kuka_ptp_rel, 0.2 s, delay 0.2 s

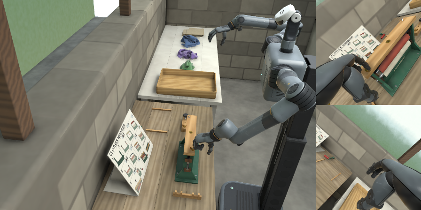R joints 98 145 -98 127 118 -41 -20, 426 -501 506, 27 7 -96, 94 21 28, 74, tips 17 1 124, 28 92 125, 6 92 125, -17 91 121. L joints 89 117 -143 121 -6 -2 88, 409 401 244, 0 -3 -100, -97 24 -1, 39, tips 17 -10 124, 27 -88 125, 6 -44 75, -13 -40 66. Torso joints 827. Base. Camera 393 1560 1225, 18 -83 -53, -97 -23 2

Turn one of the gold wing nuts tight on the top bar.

R: PTP_REL {A1 0.41, A2 -0.34, A3 -0.74, A4 -1.16, A5 0.75, A6 -0.20, A7 -1.21}
R: GRIP(73.5)
L: PTP_REL {A1 2.76, A2 -1.94, A3 -1.93, A4 -1.92, A5 1.66, A6 0.34, A7 0.26}
L: GRIP(33.4)
SET_base({forward -0.1, left 0.0, turn_left 0.18})
